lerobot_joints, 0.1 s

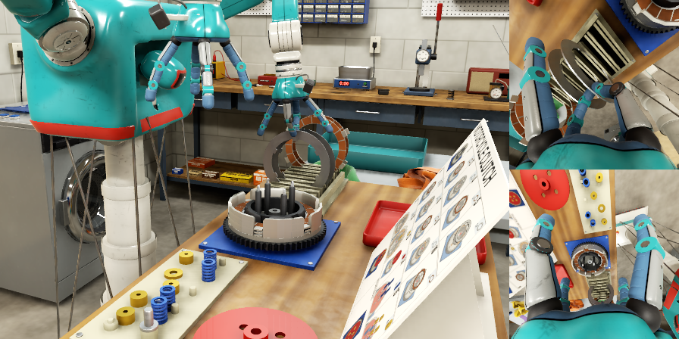R joints 129 93 -122 112 -65 83 93, 382 -405 1150, -1 0 -100, -50 87 1, 126, tips 0 -73 123, 72 0 123, 0 72 123, -72 0 123. L joints 116 24 -111 93 -68 54 -15, 442 8 1018, 13 -2 -99, -9 -100 0, 0, tips 0 4 121, 83 0 118, 0 -5 122, -83 0 119. Torso joints 507. Base. Camera 657 -1074 1242, -26 92 -28, 96 28 2
{"right_j1.pos": 128.8, "right_j2.pos": 92.7, "right_j3.pos": -122.0, "right_j4.pos": 111.8, "right_j5.pos": -65.1, "right_j6.pos": 82.5, "right_j7.pos": 93.4, "right_grip.pos": 100, "right_thumb_x.pos": 0.0, "right_thumb_y.pos": -72.6, "right_thumb_z.pos": 123.2, "right_index_x.pos": 72.4, "right_index_y.pos": 0.0, "right_index_z.pos": 123.3, "right_middle_x.pos": 0.0, "right_middle_y.pos": 72.4, "right_middle_z.pos": 123.3, "right_ring_x.pos": -72.4, "right_ring_y.pos": 0.0, "right_ring_z.pos": 123.3, "left_j1.pos": 116.4, "left_j2.pos": 24.1, "left_j3.pos": -110.7, "left_j4.pos": 92.8, "left_j5.pos": -68.4, "left_j6.pos": 54.0, "left_j7.pos": -14.6, "left_grip.pos": 0, "left_thumb_x.pos": 0.0, "left_thumb_y.pos": 4.2, "left_thumb_z.pos": 121.5, "left_index_x.pos": 83.0, "left_index_y.pos": 0.0, "left_index_z.pos": 118.5, "left_middle_x.pos": 0.0, "left_middle_y.pos": -4.7, "left_middle_z.pos": 122.2, "left_ring_x.pos": -83.0, "left_ring_y.pos": 0.0, "left_ring_z.pos": 118.7, "t1.pos": 506.6, "forward.pos": 0.0, "left.pos": 0.0, "turn_left.pos": 0.0}

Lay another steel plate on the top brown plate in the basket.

{"right_j1.pos": 128.5, "right_j2.pos": 92.7, "right_j3.pos": -122.1, "right_j4.pos": 112.1, "right_j5.pos": -65.3, "right_j6.pos": 82.1, "right_j7.pos": 93.5, "right_grip.pos": 100, "right_thumb_x.pos": 0.0, "right_thumb_y.pos": -72.5, "right_thumb_z.pos": 123.2, "right_index_x.pos": 72.3, "right_index_y.pos": 0.0, "right_index_z.pos": 123.3, "right_middle_x.pos": 0.0, "right_middle_y.pos": 72.3, "right_middle_z.pos": 123.3, "right_ring_x.pos": -72.3, "right_ring_y.pos": 0.0, "right_ring_z.pos": 123.3, "left_j1.pos": 118.4, "left_j2.pos": 25.3, "left_j3.pos": -110.0, "left_j4.pos": 92.8, "left_j5.pos": -66.0, "left_j6.pos": 55.5, "left_j7.pos": -16.2, "left_grip.pos": 0, "left_thumb_x.pos": 0.0, "left_thumb_y.pos": -19.7, "left_thumb_z.pos": 101.5, "left_index_x.pos": 81.0, "left_index_y.pos": 0.0, "left_index_z.pos": 119.0, "left_middle_x.pos": 0.0, "left_middle_y.pos": 29.0, "left_middle_z.pos": 87.8, "left_ring_x.pos": -82.2, "left_ring_y.pos": 0.0, "left_ring_z.pos": 118.9, "t1.pos": 509.6, "forward.pos": 0.0, "left.pos": 0.0, "turn_left.pos": 0.0}
